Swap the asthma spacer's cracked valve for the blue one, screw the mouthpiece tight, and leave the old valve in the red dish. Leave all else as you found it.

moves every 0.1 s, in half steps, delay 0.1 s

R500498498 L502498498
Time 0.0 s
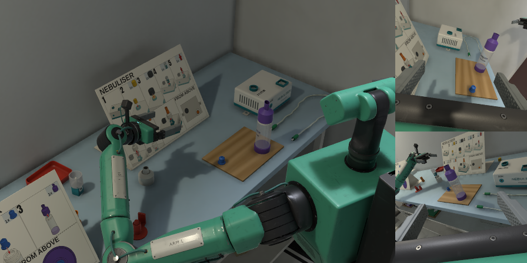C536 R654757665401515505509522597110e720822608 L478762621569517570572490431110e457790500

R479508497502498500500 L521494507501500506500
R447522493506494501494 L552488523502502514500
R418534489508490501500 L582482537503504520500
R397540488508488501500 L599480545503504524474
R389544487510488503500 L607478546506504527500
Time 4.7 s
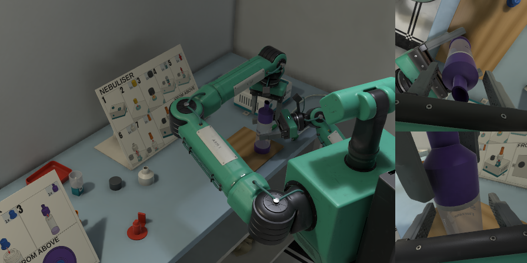C536 R553793651403512481481500598084e665842615 L562778653500600500410500543072e495737589

R502498498500500500460 L502504498500506500500
hold
R499498496
hold
hold
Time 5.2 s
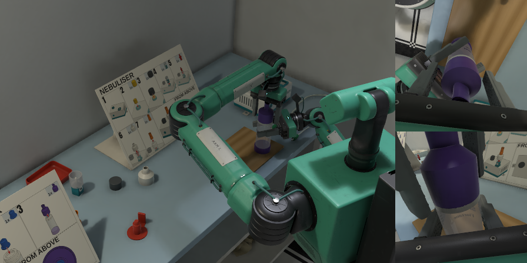C536 R552793651403512481481500598051e664842615 L562781653500600500415500552072e495739589

hold
R500500498 L498498498500510500500
L498496498500520500469
L500496498500514500500
L500498498500506500500
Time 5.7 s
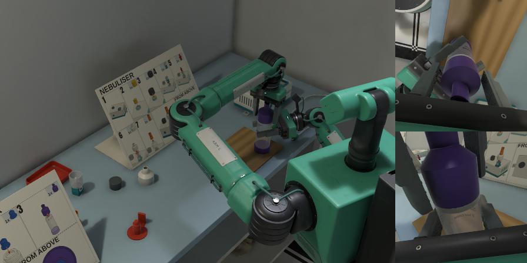C536 R552793651403512481481500598051e664842615 L562781653500600500420500559056e495739589

hold
R500502498500500500500 L500500498500492500500
R500500498500504500500 L500498498500454500500
R500500500500510500500 L500498498502412500500
R500500500500514500500 L500498498502390500500
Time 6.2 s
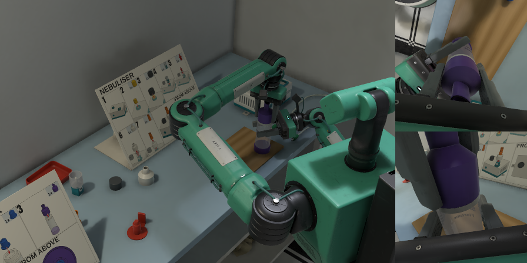C536 R552793651402512483482500598051e664842615 L562781653500600500409500541051e495739589

R500500500500514500500 L498498498502388500500
R500500500500512500500 L498498498502388500500
R500500500500512500500 L498498498502388500500
R500500500500512500500 L498498500502388502500e502484498
R502500502500512500500 L498498500502388502500
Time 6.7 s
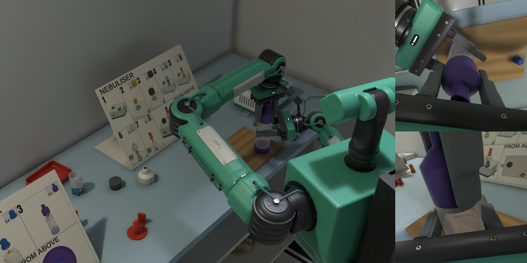C536 R552793652401512494494500600051e665843612 L562780653500600499419500441051e495736589

R502500502500512500500 L498498500502388502500
R502500500500512500500 L498498498502388502500
R502500500500510500500 L498498498502388502500
R502500500500512500500 L498498498502388502500
R502500500500512500500 L496498499502388502500
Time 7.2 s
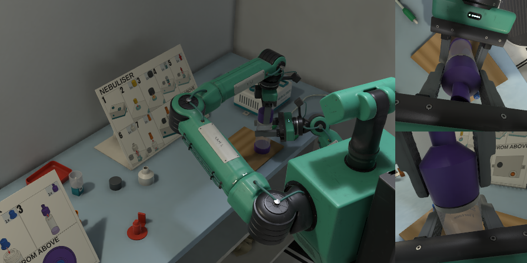C536 R552793653401512504504500600051e664845608 L562780653501600499511499401051e495732588

R502500500500512500500 L496498499502388502500e503476495
R502500500500512500500 L496498499502388502500
R502500502500512502500 L496498499503388504500
R502500502500512500500 L496498499501388504500
R502500502500512500500 L496498499500388502500
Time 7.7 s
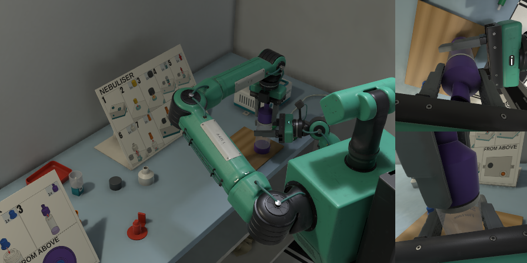C536 R552793654402512515515500599051e662847604 L562780653501600500591499460051e496727587

R502500500500512500500 L496498499500388502500
R504500499500512502500 L496498499501390504500
R504500499500512502500 L498498498501390504500
R504500499500512500500 L496498499500388502500
R504500499500512500500 L496498499500388502500
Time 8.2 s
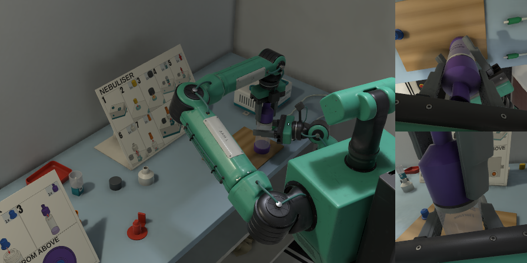C536 R552793655404512525525500597051e659849599 L562780653501600500581499559051e497722586

R504500499500512500500 L496498499500388502500e513468494
R504500499500512500500 L496498499501388504500
R506500499500512502500 L498498498501388504500
R506500501500512502500 L498498498500388502500
R506502501500512500500 L496498499500396500500
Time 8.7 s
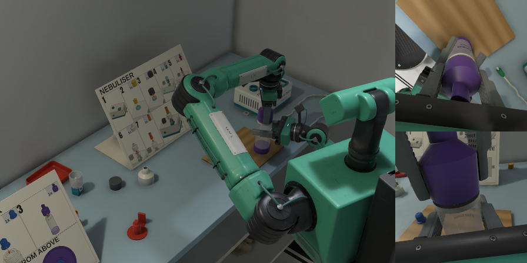C536 R552793655407512535535500594051e654851593 L562780653500600500490500599051e499714584

L496498499500434500500
hold
L496498499500496502500
hold
hold
L496498501500500502515
